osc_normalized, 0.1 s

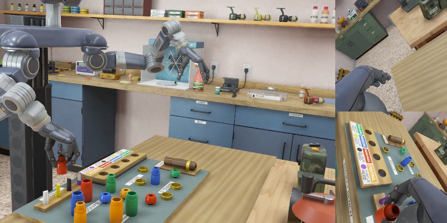R 434 -365 101, 0 1 -100, 64 77 1, 22, tips 15 27 124, 24 65 125, 5 64 125, -10 40 58, -21 40 53. L 559 274 317, -1 0 -100, -99 -17 1, 96, tips 15 12 123, 21 -106 124, 4 -106 125, -13 -107 122, -28 -104 102. Base. Camera 1200 -1142 511, -46 86 -22, 88 48 6

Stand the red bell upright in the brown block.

[0.027, 0.118, 0.036, -0.001, 0.001, -0.037, 0.84, 0.000, 0.000, 0.000, -0.003, -0.002, -0.006, 0.000, 0.000, 0.000, 0.000, 0.000, 0.000, -0.003, 0.006, -0.005, 0.000, 0.000, 0.000, 0.000, 0.000, 0.000, -1.00, 0.000, 0.000, 0.000, 0.000, 0.000, 0.000, 0.000, 0.000, 0.000, 0.000, 0.000, 0.000, 0.000, 0.000, 0.000, 0.000, 0.000, 0.000]
